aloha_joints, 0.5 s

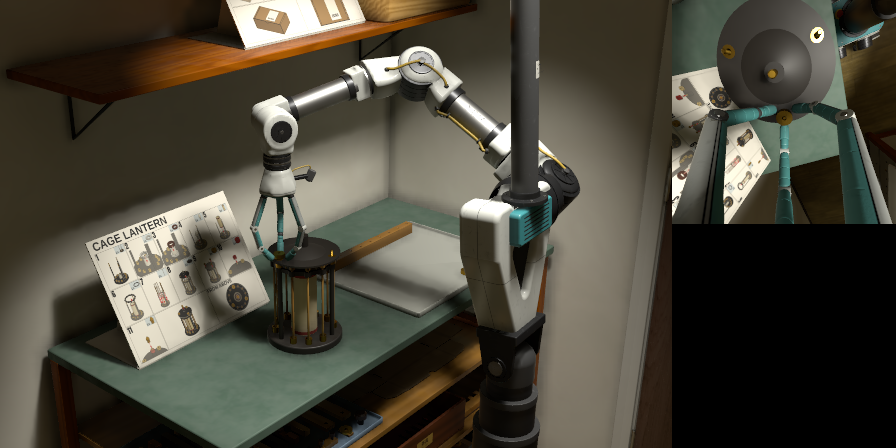R joints 130 0 -121 76 -46 75 112, 509 148 233, 0 0 -100, -61 79 0, 28, tips 0 -20 199, 19 9 200, -17 11 200. Torso joints 299. Base. Camera -777 1592 1108, 57 -73 -38, -79 -61 0
[2.273, 0.000, -2.112, 1.325, -0.806, 1.303, 1.950, 0.16, 0.000, -0.020, 0.199, 0.019, 0.009, 0.200, -0.017, 0.011, 0.200, 0.299, 0.000, 0.000, 0.000]

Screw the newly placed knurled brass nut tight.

[2.150, 0.041, -1.926, 1.301, -0.998, 1.421, 0.753, 0.17, 0.000, -0.021, 0.199, 0.020, 0.010, 0.200, -0.019, 0.011, 0.200, 0.298, 0.000, 0.000, 0.000]
